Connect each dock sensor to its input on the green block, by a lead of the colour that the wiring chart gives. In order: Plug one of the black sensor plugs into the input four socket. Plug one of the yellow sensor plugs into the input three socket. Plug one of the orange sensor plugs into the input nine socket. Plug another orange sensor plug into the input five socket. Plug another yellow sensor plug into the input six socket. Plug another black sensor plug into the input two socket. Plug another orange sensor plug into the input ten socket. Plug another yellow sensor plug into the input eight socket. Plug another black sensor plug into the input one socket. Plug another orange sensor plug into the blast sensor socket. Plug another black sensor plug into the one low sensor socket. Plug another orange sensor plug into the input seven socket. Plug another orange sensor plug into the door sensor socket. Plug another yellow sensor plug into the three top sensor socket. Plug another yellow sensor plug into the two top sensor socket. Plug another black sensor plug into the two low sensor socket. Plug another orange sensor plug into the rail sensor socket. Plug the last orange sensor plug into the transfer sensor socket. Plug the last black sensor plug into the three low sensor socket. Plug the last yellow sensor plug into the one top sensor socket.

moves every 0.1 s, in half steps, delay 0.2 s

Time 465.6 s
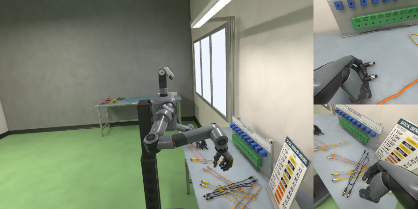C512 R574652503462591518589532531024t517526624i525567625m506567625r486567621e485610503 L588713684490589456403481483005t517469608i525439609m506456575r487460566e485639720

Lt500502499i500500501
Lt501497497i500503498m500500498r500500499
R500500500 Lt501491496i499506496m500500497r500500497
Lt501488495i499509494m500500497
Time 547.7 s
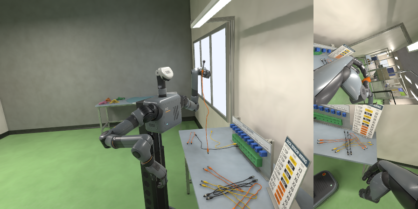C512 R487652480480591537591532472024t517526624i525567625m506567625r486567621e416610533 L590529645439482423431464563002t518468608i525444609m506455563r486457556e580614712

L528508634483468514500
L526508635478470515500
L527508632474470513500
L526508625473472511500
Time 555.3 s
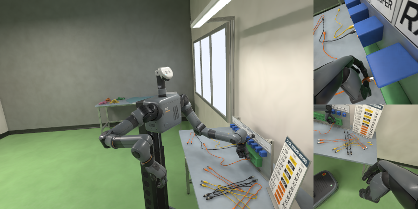C512 R487652480480591537591532472024t517526624i525567625m506567625r486567621e416610533 L654697590526588460509457410002t518468608i525444610m506455563r486457556e580649646

Lt504484492i499515489
L504498499499500496500t505478487i499521484r500500501
L504496499500502490500t505477487
L507494497499502486500i498522483
L512492493499500486500t505477486
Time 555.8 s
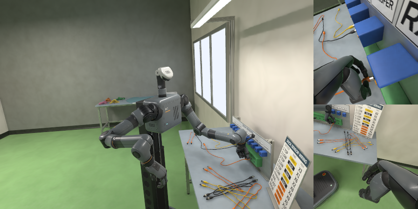C512 R487652480480591537591532472024t517526624i525567625m506567625r486567621e416610533 L654697590528587460508457410001t518467608i525444610m506455563r486457557e580649647

L515492490499500486500i499523482r500500499e493504495
L520492489499500483500e490506490
L520492489e491502489
L518492491e497498487
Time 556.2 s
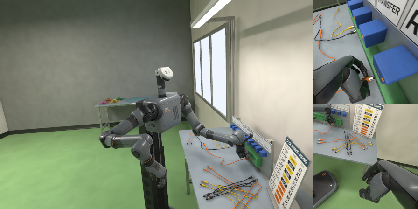C512 R487652480480591537591532472024t517526624i525567625m506567625r486567621e416610533 L656697590536585460504456410000t516466608i525443611m506455563r486457557e578651648

R503502498 L517494489t505479487
hold
hold
hold
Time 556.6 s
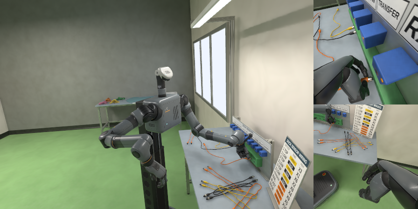C512 R487652480480591537591532472024t517526624i525567625m506567625r486567621e416610533 L657696590538584461503456410000t514465607i525443611m506455563r486457556e576651646

hold
L507494489499502496500
L503492490498502494500
L505492491498502494500
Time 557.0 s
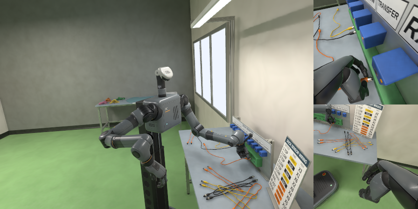C512 R487652480480591537591532472024t517526624i525567625m506567625r486567621e416610533 L657696590539583461503456410000t513465607i525443611m506455563r486457556e576651646

L508490488
L512488486498502494500
L515488483499502493500
L517488483
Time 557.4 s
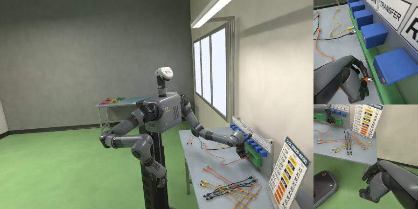C512 R487652480480591537591532472024t517526624i525567625m506567625r486567621e416610533 L657696590540583461502456410000t513465607i525443611m506455563r486457556e575652647

hold
L516488485
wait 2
L508490488496504495500
L503492490
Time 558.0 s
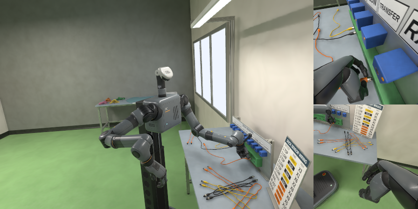C512 R487652480480591537591532472024t517526624i525567625m506567625r486567621e416610533 L657696590542582461502457410000t512464607i525442612m506455563r486457556e576651647

hold
L506490485499502496500
L510488484
L513488482
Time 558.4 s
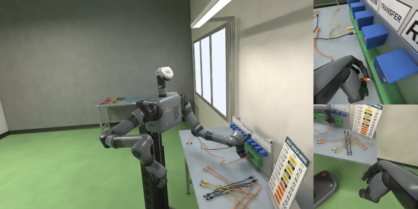C512 R487652480480591537591532472024t517526624i525567625m506567625r486567621e416610533 L657696590542581460501456410000t513464607i525442612m506455563r486457556e575652647

L516488482
L517488483
hold
R505502496
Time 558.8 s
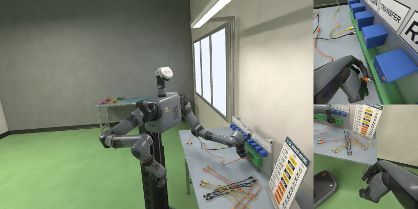C512 R487652480480591537591532472024t517526624i525567625m506567625r486567621e416610533 L657695590543581461502456410000t512464607i525441612m506455563r486457556e575652647

hold
hold
hold
hold
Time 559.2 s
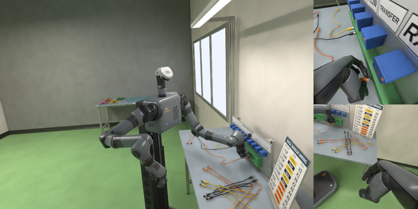C512 R487652480480591537591532472024t517526624i525567625m506567625r486567621e416610533 L658695590543581461501456410000t512464607i525441612m506455563r486457556e575652647

hold
hold
hold
L507494492t507482490i498523483
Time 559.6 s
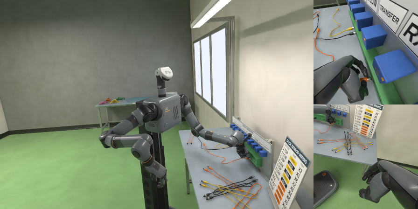C512 R487652480480591537591532472024t517526624i525567625m506567625r486567621e416610533 L658695590543581461501456410000t512464607i525441612m506455563r486457556e575652647

L500498500t503492496i499512493
L500500500t500500499i500499500
L499498498500500500500t500501500
L488492497498488504500t500502500i500498500
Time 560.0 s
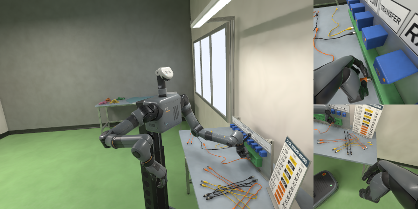C512 R487652480480591537591532472024t517526624i525567625m506567625r486567621e416610533 L658695590543581460500455410000t512464607i525442612m506455563r486457556e575652648

L476488496496476508500t500503500i500497500
L471486495495470509500t501505500i501494499m500500502r500501502
R502500499 L472486494496470511500t503505500i501496498m500501506r500501505
L483492495498482507500t503503501m500502507r500501505
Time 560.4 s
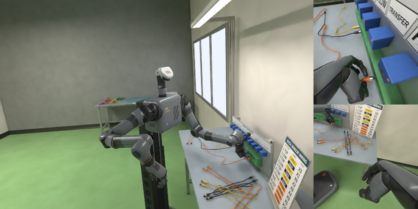C512 R487652480480591537590532472024t517526624i525567625m506567625r486567621e416610533 L654694589545582463512454412003t512466607i525438612m506455563r486457556e573652645

Lt503502501i500501499m500501507r500501505
Li500501499m500500505r500501505
R498498501 L500500500i500501499m500499504r500501504
L500500500t501500500r500501503
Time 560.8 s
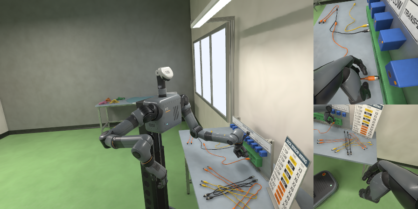C512 R487652480480591537591532472024t517526624i525567625m506567625r486567621e416610533 L651692589546583467524453415008t516471607i526436610m506457572r487459563e572652641

R498500501 L503506500
L508514501
L511520504
L511520504
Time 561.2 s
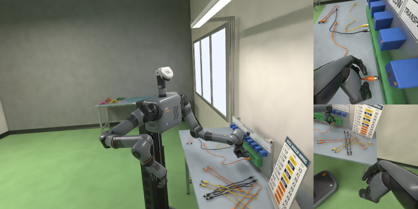C512 R487652480480591537591532472024t517526624i525567625m506567625r486567621e416610533 L652693589546583467524453415008t517471607i525436609m506456575r487460566e572652641

L511518504e509498505
L510516502
L506510501
hold
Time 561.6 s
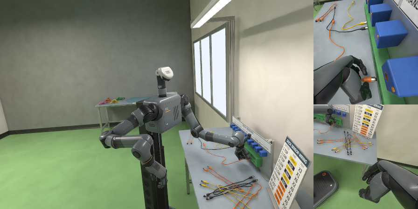C512 R487652480480591537591532472024t517526624i525567625m506567625r486567621e416610533 L654698590546583467524453415008t517471607i525436609m506456575r487460566e573652641

hold
hold
hold
Lt500496500i499505500
hold
